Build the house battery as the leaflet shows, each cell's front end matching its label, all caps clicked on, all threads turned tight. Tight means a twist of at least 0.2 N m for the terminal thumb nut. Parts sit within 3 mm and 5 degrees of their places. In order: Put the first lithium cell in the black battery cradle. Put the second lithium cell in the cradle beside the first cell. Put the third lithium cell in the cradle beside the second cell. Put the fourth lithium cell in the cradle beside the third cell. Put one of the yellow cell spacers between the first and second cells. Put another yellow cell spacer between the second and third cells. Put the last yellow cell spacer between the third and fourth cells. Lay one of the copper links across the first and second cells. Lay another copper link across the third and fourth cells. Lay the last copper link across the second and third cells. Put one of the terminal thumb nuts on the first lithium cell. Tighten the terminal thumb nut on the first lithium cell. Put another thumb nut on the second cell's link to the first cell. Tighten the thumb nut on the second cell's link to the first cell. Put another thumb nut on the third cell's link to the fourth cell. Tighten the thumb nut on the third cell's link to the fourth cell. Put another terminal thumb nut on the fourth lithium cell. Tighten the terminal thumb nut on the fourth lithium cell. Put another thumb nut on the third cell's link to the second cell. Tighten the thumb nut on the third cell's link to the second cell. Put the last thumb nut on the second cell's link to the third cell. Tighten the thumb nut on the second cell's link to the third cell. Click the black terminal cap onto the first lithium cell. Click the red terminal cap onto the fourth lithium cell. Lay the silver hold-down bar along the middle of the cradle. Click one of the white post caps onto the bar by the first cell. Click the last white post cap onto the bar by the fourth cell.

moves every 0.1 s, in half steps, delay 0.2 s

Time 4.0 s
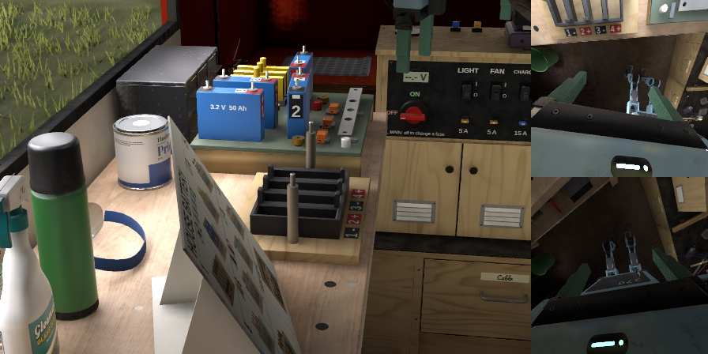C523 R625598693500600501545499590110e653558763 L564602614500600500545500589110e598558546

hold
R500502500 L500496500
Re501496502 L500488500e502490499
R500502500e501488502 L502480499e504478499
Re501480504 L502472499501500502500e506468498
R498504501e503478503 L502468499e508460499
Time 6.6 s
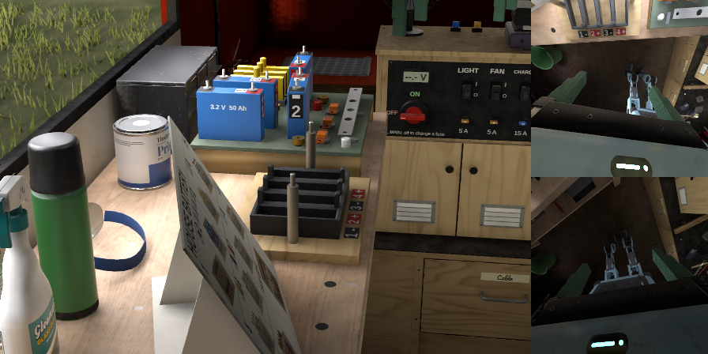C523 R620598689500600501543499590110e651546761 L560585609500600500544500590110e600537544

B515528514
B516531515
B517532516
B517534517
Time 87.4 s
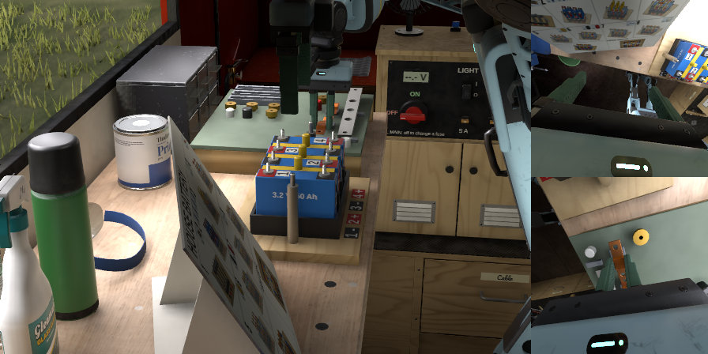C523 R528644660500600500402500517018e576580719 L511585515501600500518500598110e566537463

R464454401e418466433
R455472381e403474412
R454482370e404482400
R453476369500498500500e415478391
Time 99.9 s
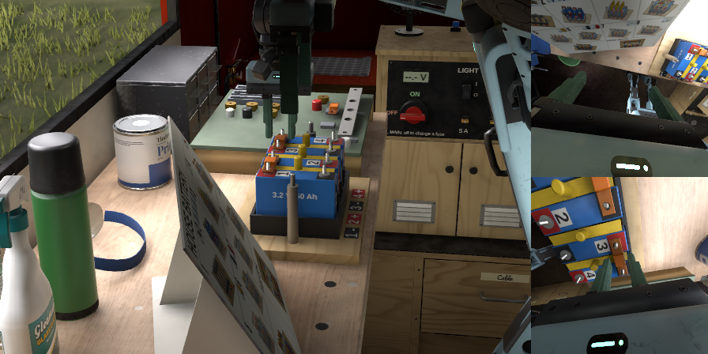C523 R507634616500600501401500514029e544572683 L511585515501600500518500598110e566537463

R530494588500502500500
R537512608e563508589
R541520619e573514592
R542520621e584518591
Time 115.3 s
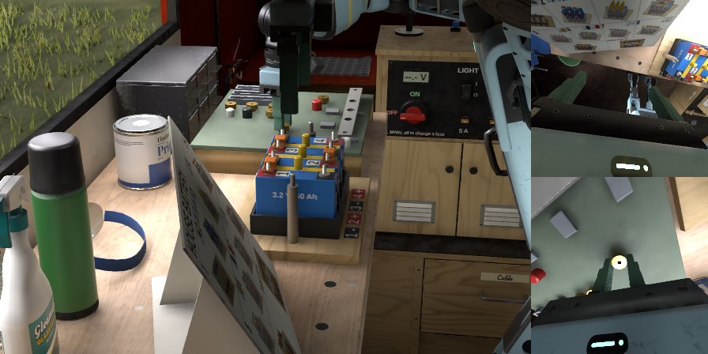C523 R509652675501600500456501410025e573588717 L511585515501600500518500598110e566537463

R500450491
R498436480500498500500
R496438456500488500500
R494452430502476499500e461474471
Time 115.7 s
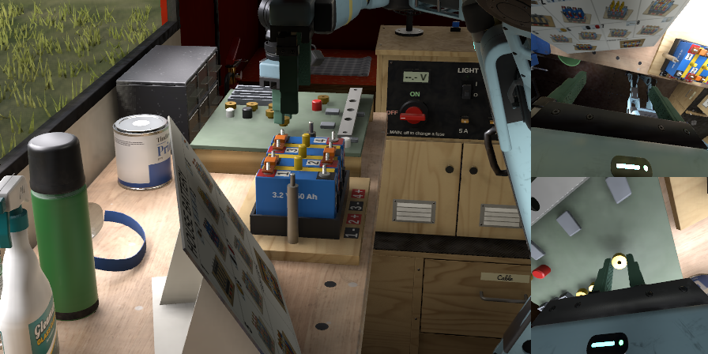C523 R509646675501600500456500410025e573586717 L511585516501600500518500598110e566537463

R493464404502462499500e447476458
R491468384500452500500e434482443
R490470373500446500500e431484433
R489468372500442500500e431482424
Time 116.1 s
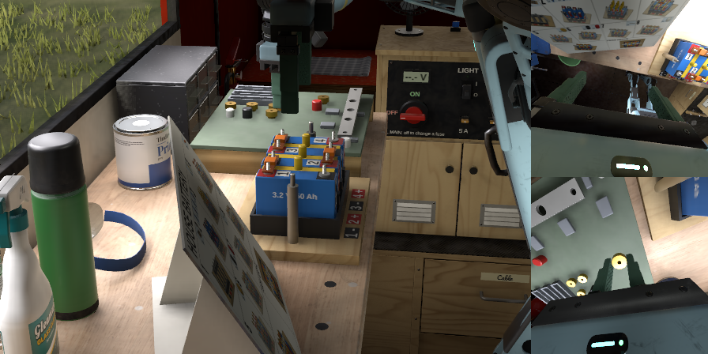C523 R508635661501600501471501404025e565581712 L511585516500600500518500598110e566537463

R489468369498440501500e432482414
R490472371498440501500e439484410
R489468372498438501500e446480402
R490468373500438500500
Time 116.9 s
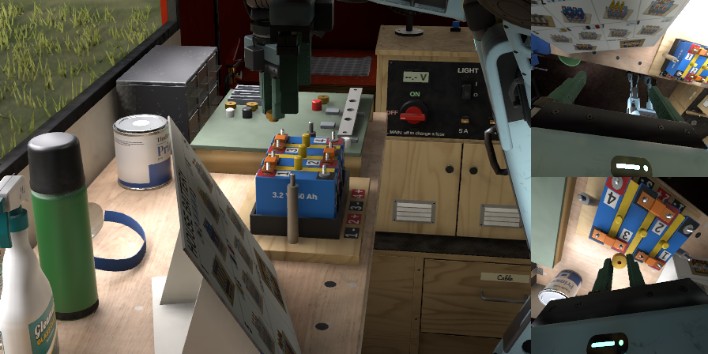C523 R503622606501600502555501417025e540574673 L511585516501600500518500598110e566536463

R494504430498476501500
R496522456500486500500
R497532479500494500500
R498528492
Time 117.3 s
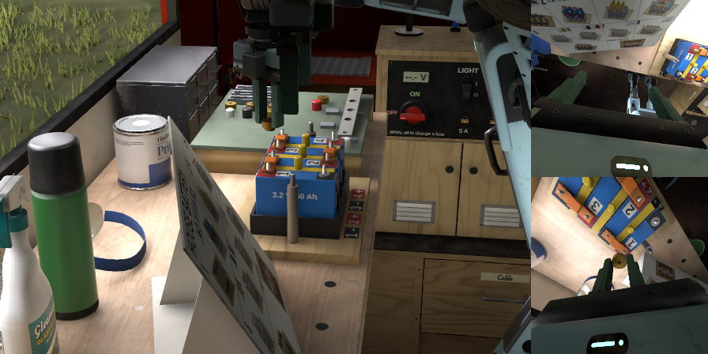C523 R501619585500600502576501435025e536572653 L511585515501600500518500598110e566537463

R499522498
R500514500
R500508500
hold
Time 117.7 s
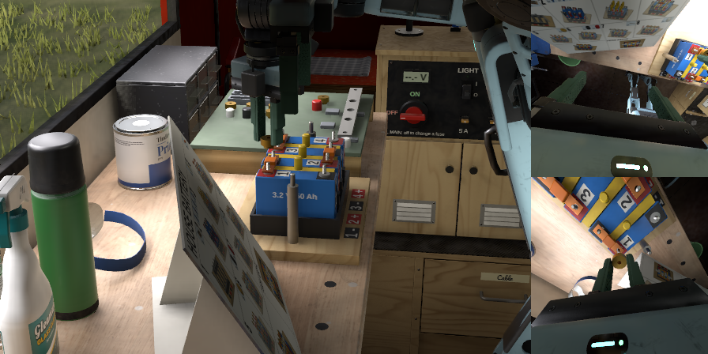C523 R501625582500600502578501437025e535575650 L511585516501600500518500598110e566537463

hold
hold
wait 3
R498510501
R499522503
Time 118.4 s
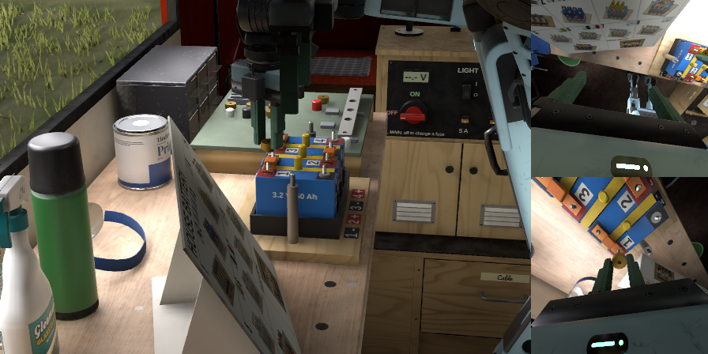C523 R501626582500600502578501437025e535576650 L511585515501600500518500598110e566537463

R499528503
R498526501
R500522500499500498500
R500520500e498504501
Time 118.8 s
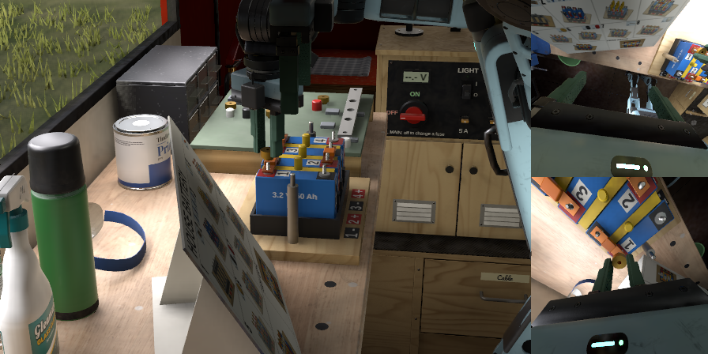C523 R501630583500600502578501437025e535578651 L511585516501600500518500598110e566537463

R500512500
hold
hold
hold
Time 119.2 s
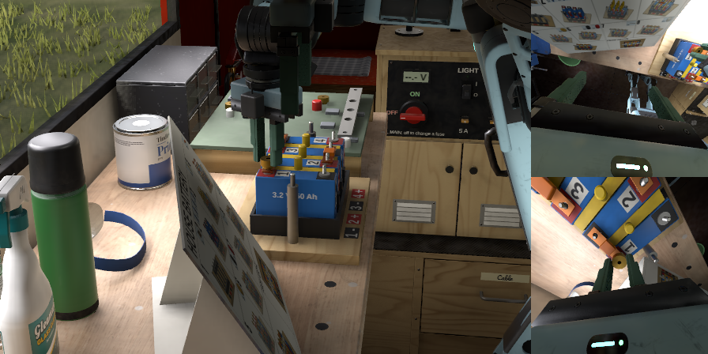C523 R501634582501600501578500437025e535580651 L511585515501600500518500598110e566537463

R500502500500520500500
R500502500500542500500
R498502501500562500500
R498502501500580500500
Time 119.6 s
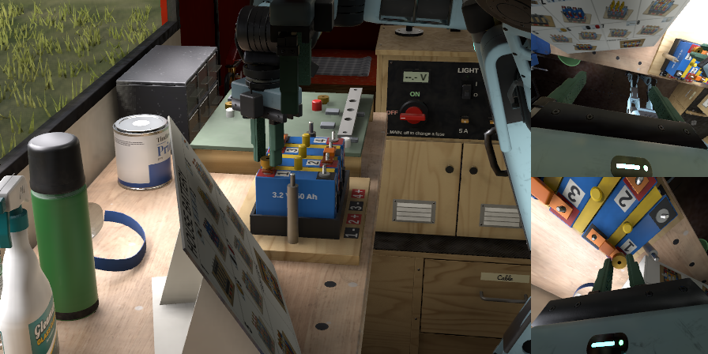C523 R501634582501600501571500430025e535580651 L511585515501600500518500598110e566537463

R499502503500600500500e501494502
R499502503500610500500
R501502502500616500500
R501502502499614498500e500492504
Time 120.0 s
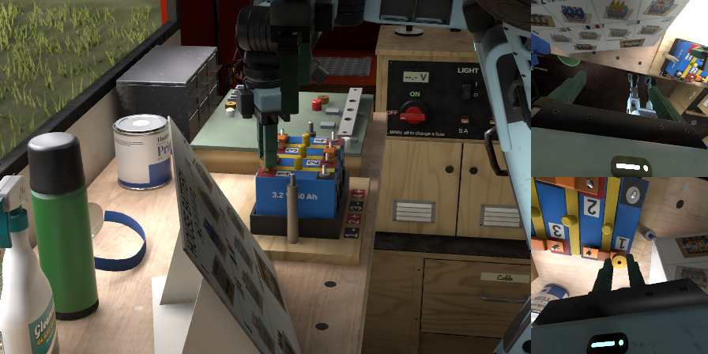C523 R501634583500600500516500401025e535579652 L511585515500600500518500598110e566537463

R501502502499616498500
R501502502501616497500
R501502502502614499500e501492497
R501502502500614500500
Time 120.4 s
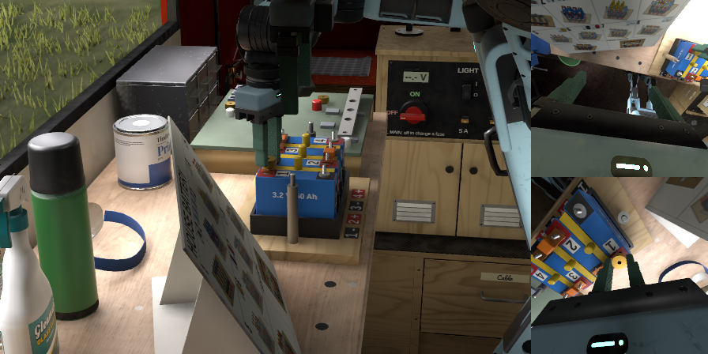C523 R501634583500600500436500423025e535578652 L511585515501600500518500598110e566537463

R501500502500616500500
R501500502499616498500e500490500
R503500501499616498500
R503500501500618500500
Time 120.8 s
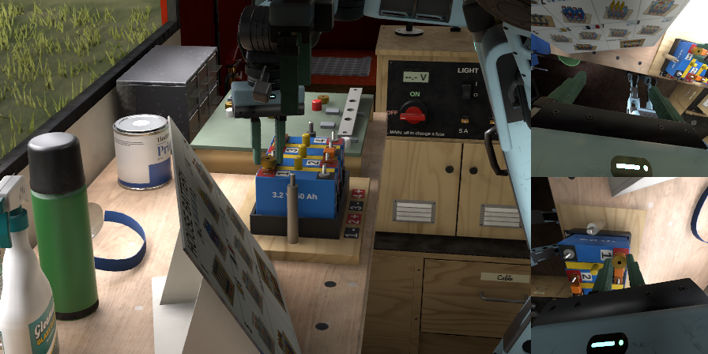C523 R501634583499600500400499497025e535577652 L511585515501600500518500598110e566537463

R502500499500618500500e503488496
R501500497499614498500
R501500497499616498500
R501500497499618498500e501486493
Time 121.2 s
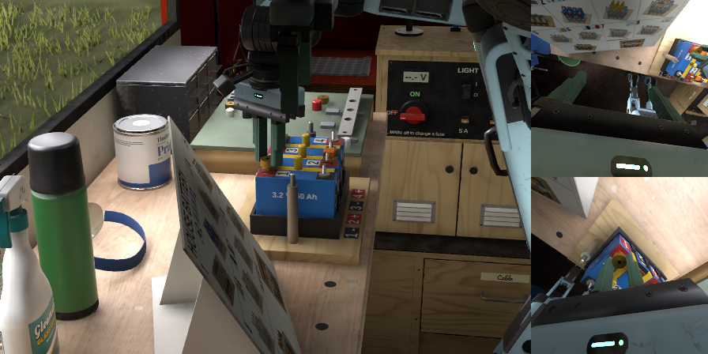C523 R501634583498600501433498574023e535574652 L511585516500600500518500598110e566537463

R499500498500620500500
R499500498500622500500
R499500498499616498500e503488496
R500500500500600500500
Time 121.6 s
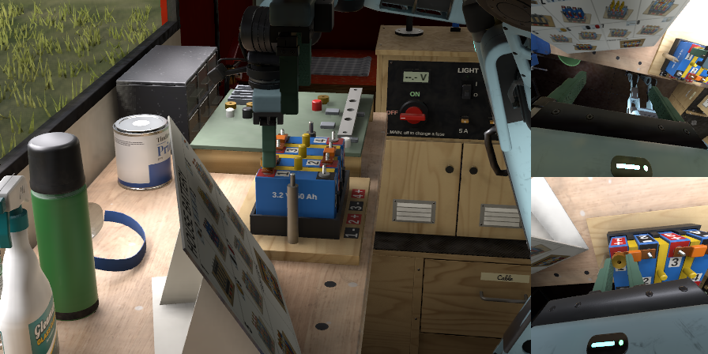C523 R501634583499600502514499599023e536572651 L511585515501600500518500598110e566537463

R500500500500578500500
R500500500500550500500
R500500500500528500510
R500500500500512500500
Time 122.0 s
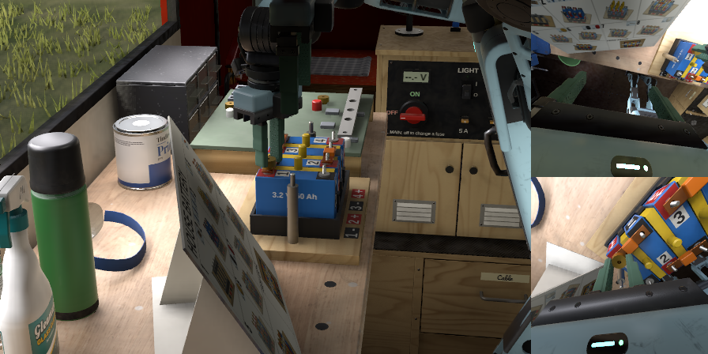C523 R501634582499600502572499569023e536570650 L511585515501600500518500598110e566537463

hold
hold
R500500500500492500500
R500500500500474500500
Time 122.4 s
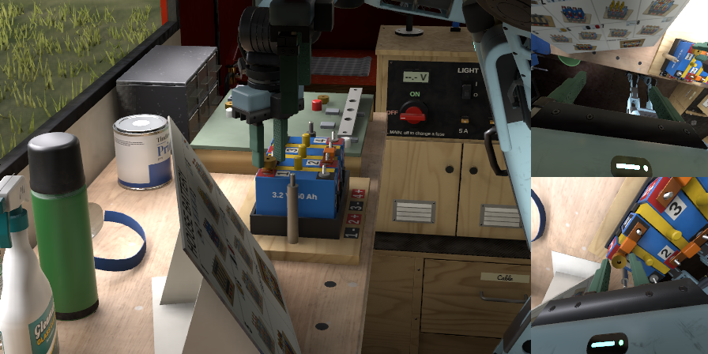C523 R501634582499600502578499563033e536570650 L511585516501600500518500598110e566537463

R500500500500448500500
R500502500500414500500e499506503
R501502502500390500500
R500500500500380500500
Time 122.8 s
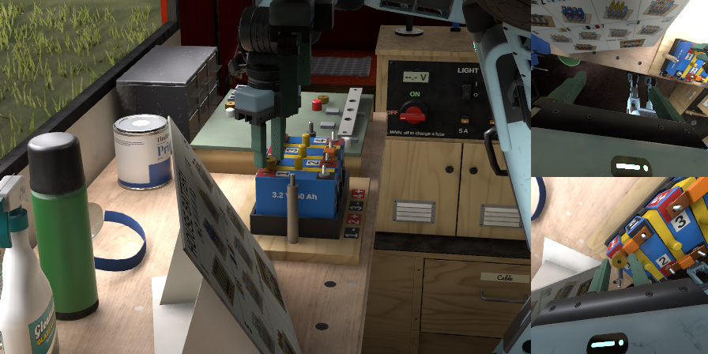C523 R501634582499600502557499582033e536571650 L511585515501600500518500598110e566537463

R498500501502378499500e498512501
R498500501502382499500
R500500500500384500500e498506501
R500500500500384500500
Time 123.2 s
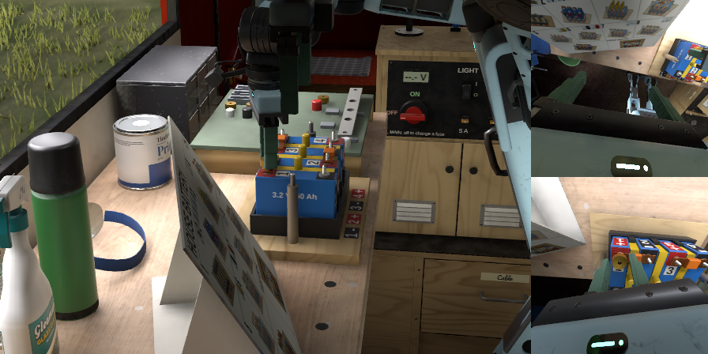C523 R501634583499600502474498596033e536573651 L511585516501600500518500598110e566537463

R500500500500384500500
R500500500500384500500e499506498
R500502500500384500500
R500500500500384500500
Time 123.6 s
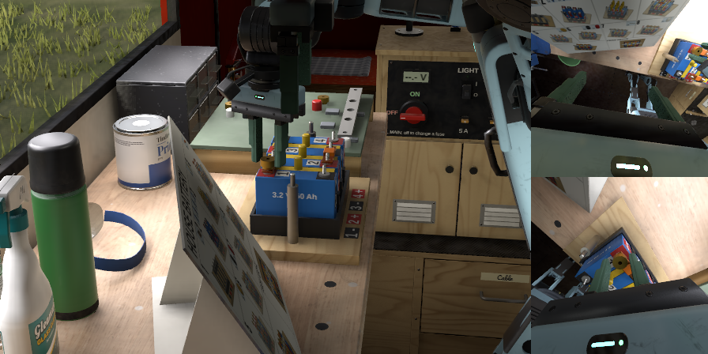C523 R501634582500600501410499544033e535575651 L511585516501600500518500598110e566537463

R501502502500386500500e498508501
R498500501501386502500
R500500500501384502500
R502500499500384500500e499506503
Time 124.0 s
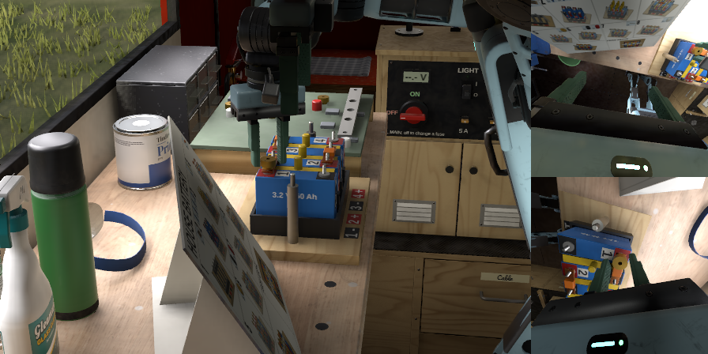C523 R501634583500600501408500461033e535577652 L511585515501600500518500598110e566537463

R500500500500384500500
R498500501500384500500
R498500501500384500500e500502500
R500500500500384500500
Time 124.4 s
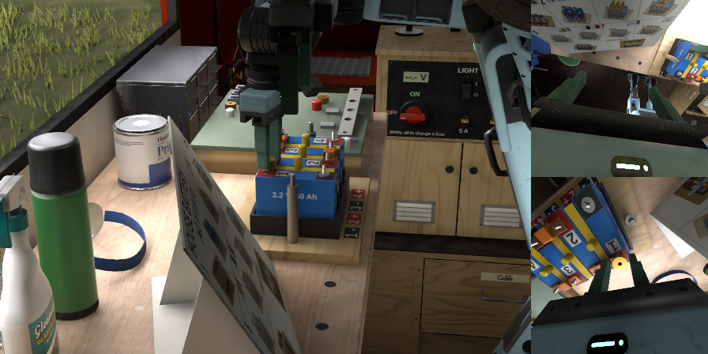C523 R501634583500600501469501405033e535578652 L511585515501600500518500598110e566537463

R500500500501386502500
R500502500500394500500e500504500
R500502500500412500500
R500500500498440501467
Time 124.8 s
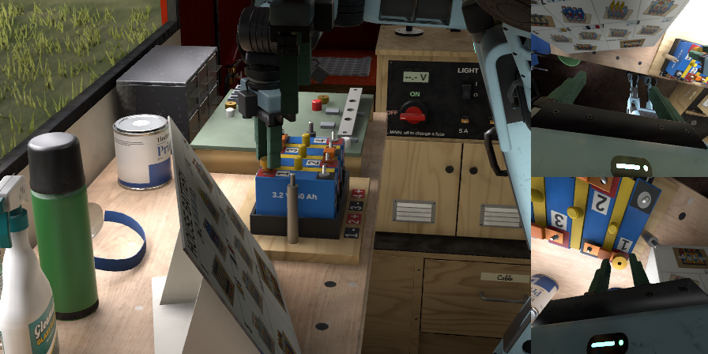C523 R501634583500600501551501414033e535580652 L511585515501600500518500598110e566537463

R500500500500474500500
R500500500500494500500
hold
hold
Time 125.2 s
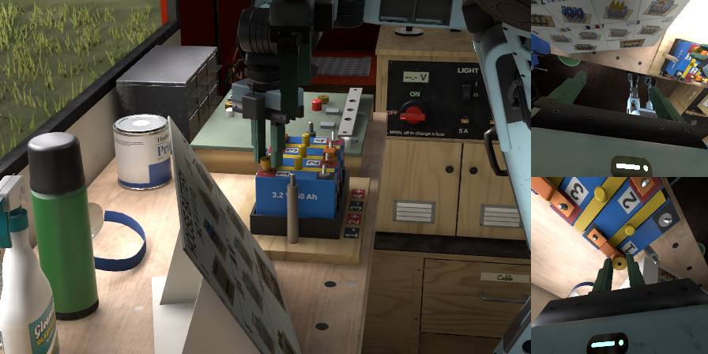C523 R501634583500600501578501437024e535580652 L511585516501600500518500598110e566537463

hold
R500498500500546500500
R500498500500590500500e501492497
R500500500500610500500
R500500500500614500500
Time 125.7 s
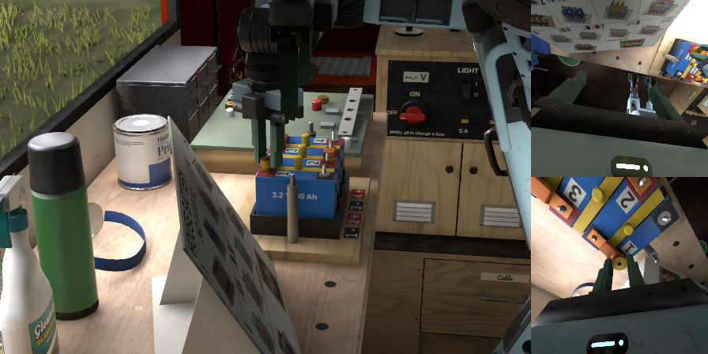C523 R501634583500600501570501428024e535580652 L511585516501600500518500598110e566537463

R500500500500616500500e500492500
R500498500499616498500
R500498500499616498500
R500498500500616500500e501492497
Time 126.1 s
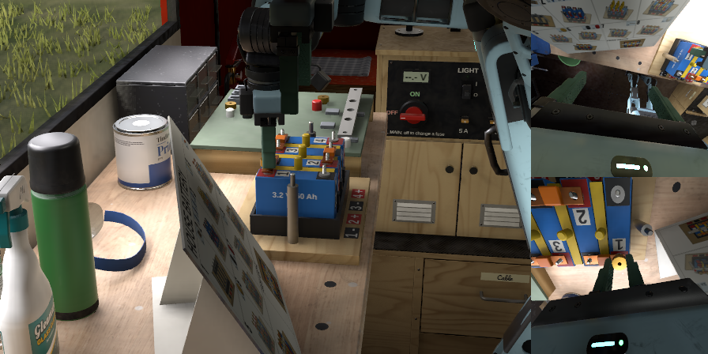C523 R501634583499600501494501400023e535579652 L511585515501600500518500598110e566537463

R500498500500616500500
R501498502500614500500e500490500
R501498502500616500500
R501498502499616498500e500492500
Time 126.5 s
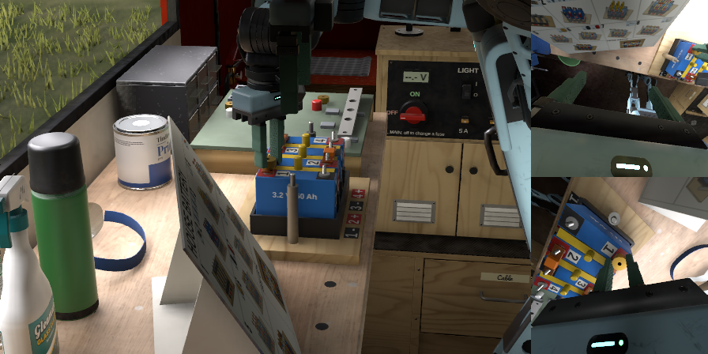C523 R501634583500600501421500439023e535578652 L511585515500600500518500598110e566537463

R501498502499616498500
R501498502499616498500e502488499
R500498500499616498500
R502498499502616499500
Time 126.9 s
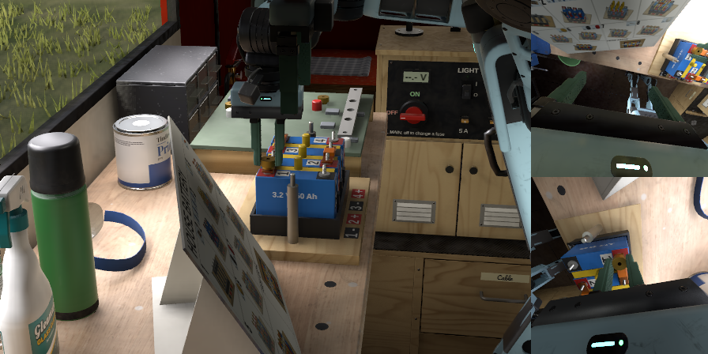C523 R501634583499600501402499520023e535576652 L511585515500600500518500598110e566537463

R502498499502616499500e503488496
R503498501499616498500
R503498501497616499500
R502498499500618500500e504484498
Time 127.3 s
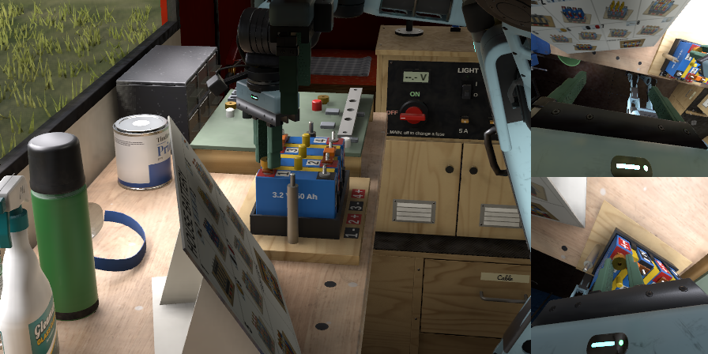C523 R501634583500600501451499587023e535574651 L510585515501600500518500598110e566537463

R502498499500616500500
R502498499500602500500
R502498499497582499500
R502498499498554501500e501492502
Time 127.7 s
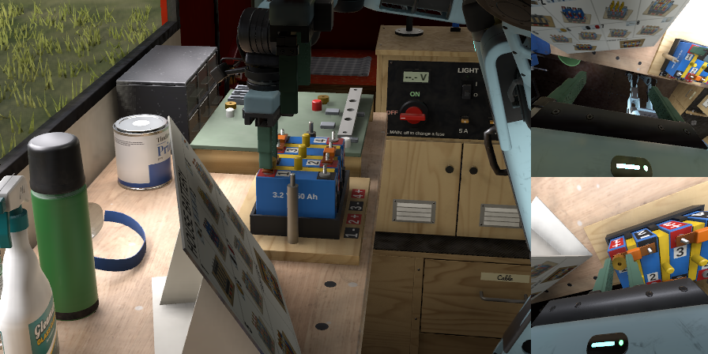C523 R501634583500600502534499594023e536572651 L511585516501600500518500598110e566537463

R502498499500530500510
R502498499500512500500
hold
hold
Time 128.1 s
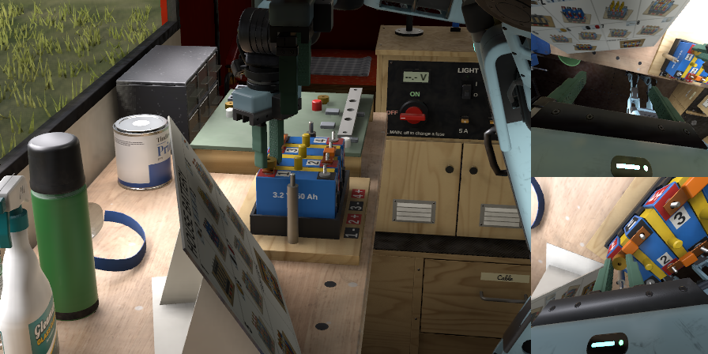C523 R501634583500600501571499571023e536571650 L510585516501600500518500598110e566537463

R498502501500494500500
R498502501500476500500
R500500500500452500500
R500500500500430500500e500506504
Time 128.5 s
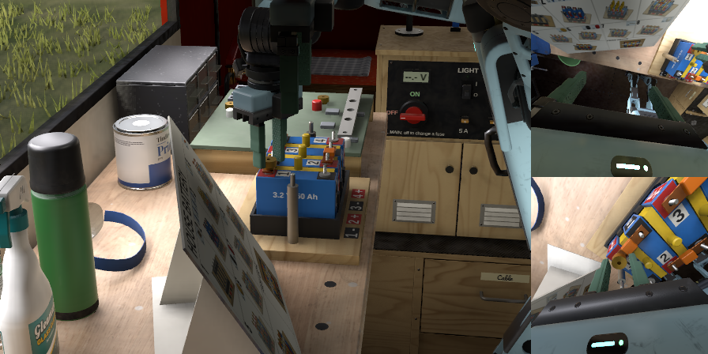C523 R501634583500600501570499571033e536571651 L511585516501600500518500598110e566537463

R500500500500412500500
R500500500500394500500e500508504
R500500500500384500500
R500500500500380500500e499510503
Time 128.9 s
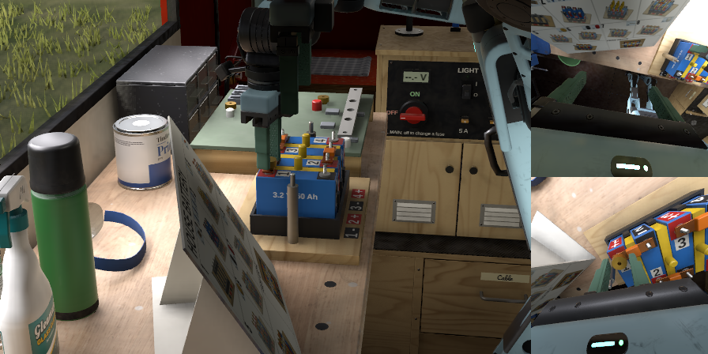C523 R501634583500600501529499596033e536572651 L511585515501600500518500598110e566537463

R500500500500384500500
R498500501501386502500e500504500
R500500500501384502500
R500500500500384500500
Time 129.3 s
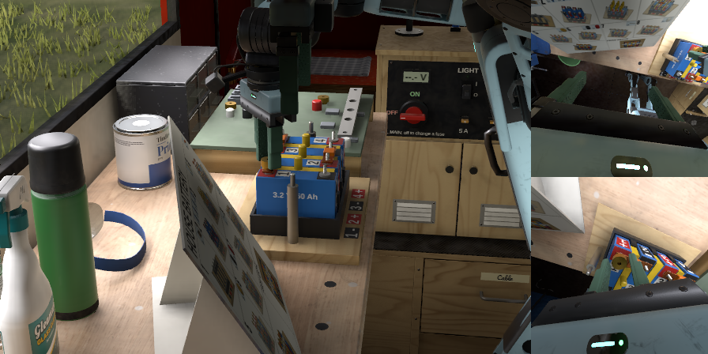C523 R501634583500600501447499585033e535575651 L511585515501600500518500598110e566537463

R500502500500384500500e498510501
R498500501500384500500
R500500500500384500500
R502500499500386500500e500504500
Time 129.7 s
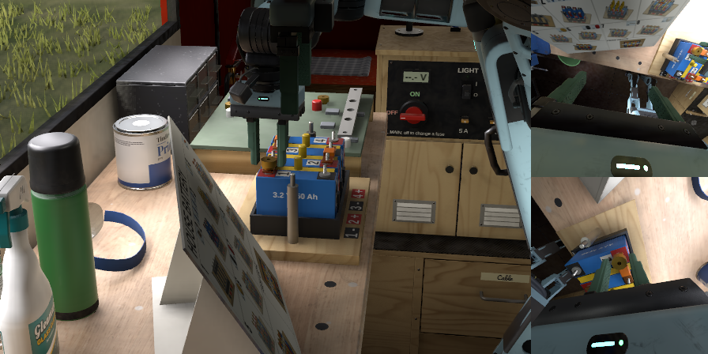C523 R501634583500600501401500515033e535577652 L511585515501600500518500598110e566537463

R500500500499384503500
R500500500499384503500
R500502500500384500500e500504500
R500500500500386500500
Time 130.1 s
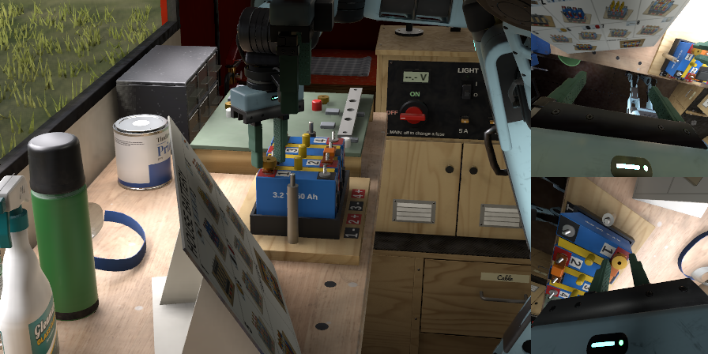C523 R501634583500600501424500435033e535578652 L511585515500600500518500598110e566537463

R500500500501384502500
R500500500501384502500e499504503
R500500500500384500500
R500500500500392500500
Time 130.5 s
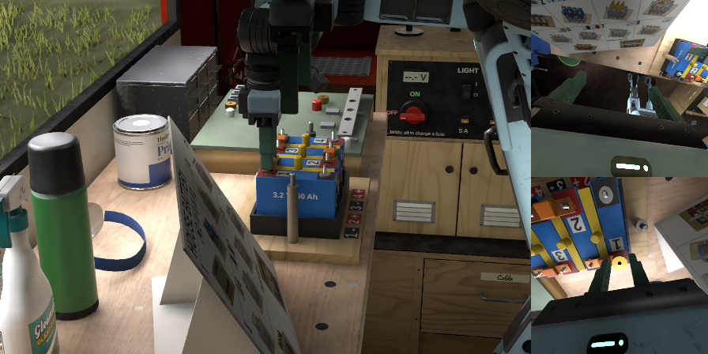C523 R501634583500600501499501400033e535580652 L511585515501600500518500598110e566537463

R500500500500410500500e501500502
R500500500500438500467
R498500501500470500500
hold
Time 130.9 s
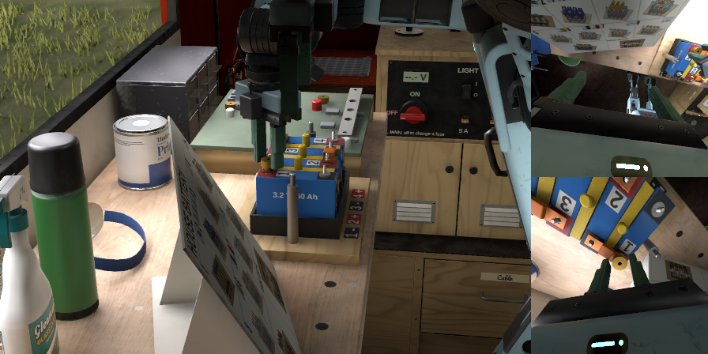C523 R501635583500600501569501428033e535580652 L511585515500600500518500598110e566537463

hold
hold
hold
R498500501500536500500
R498500501500572500500
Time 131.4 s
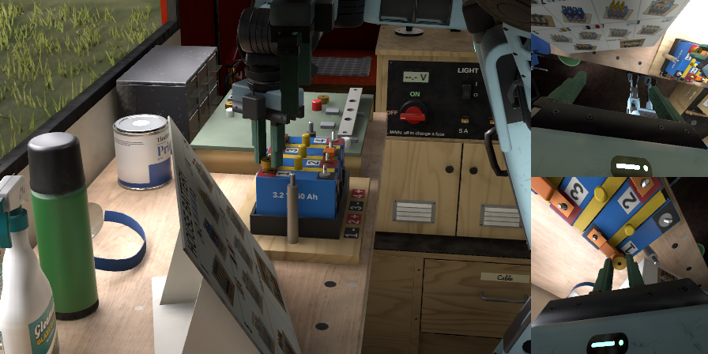C523 R501634583500600501578500438023e535580652 L511585515501600500518500598110e566537463

R498500501500596500500e501494502
R498500501500610500500
R498500501500616500500
R498500501500618500500e502492499
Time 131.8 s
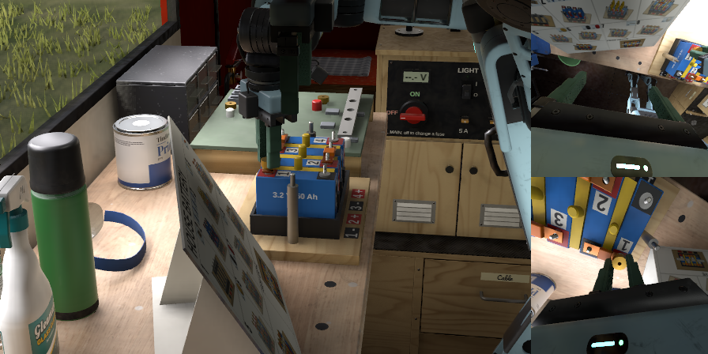C523 R501634583500600501536501407023e535580652 L511585515501600500518500598110e566537463

R498500501500618500500
R498500501500618500500
R498500501500618500500e500492500
R498500501499618498500
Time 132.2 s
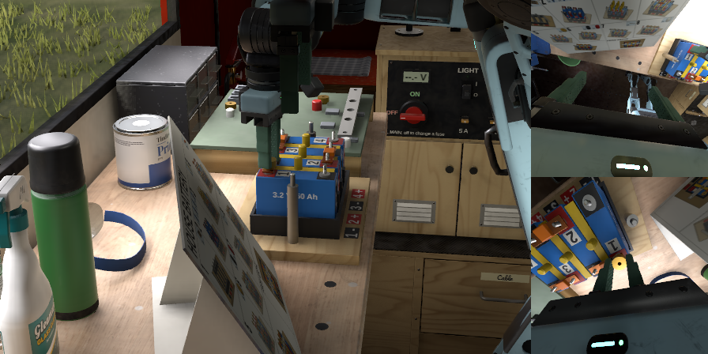C523 R501634583500600501453501412023e535579652 L511585515500600500518500598110e566536463

R498500501499618498500
R498500501500618500500e502490499
R498500501500616500500
R498500501500618500500
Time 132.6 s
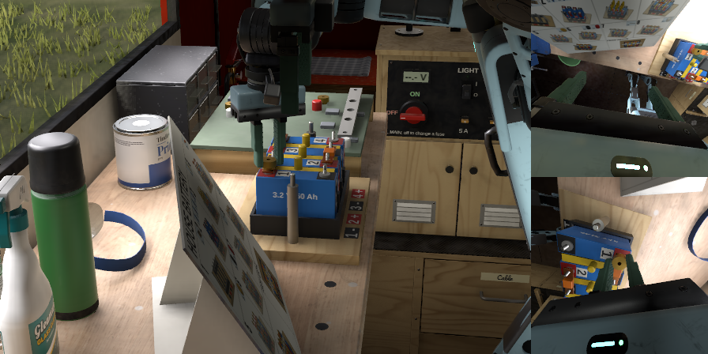C523 R501634583500600501402500478023e535578652 L511585515501600500518500598110e566537463

R500500500500618500500e502490499
R500500500499616498500
R500500500499616498500e502488499
R500500500499616498500
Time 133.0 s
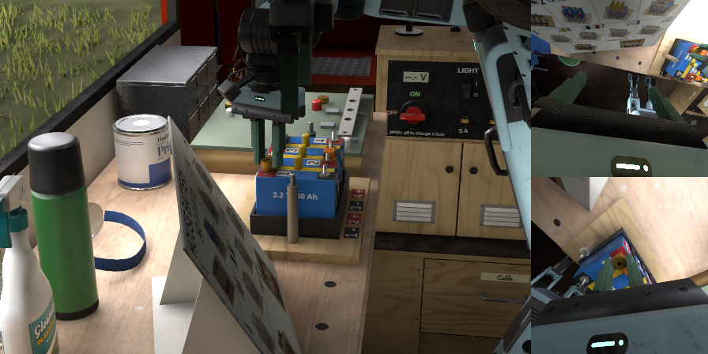C523 R501634583499600501420499560023e535576652 L511585515501600500518500598110e566537463

R500500500499618498500
R500500500499618498500e502488499
R500500500500616500500
R500500500500602500500
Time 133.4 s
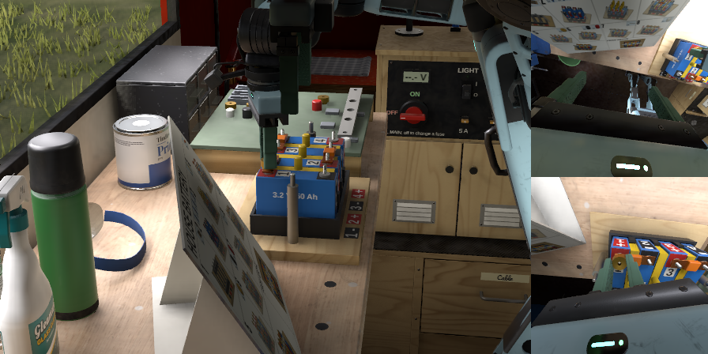C523 R501635583500600501493499600023e535574651 L511585515501600500518500598110e566537463

R500500500500580500500
R500500500500552500500
R500500500500530500510e502490499
hold
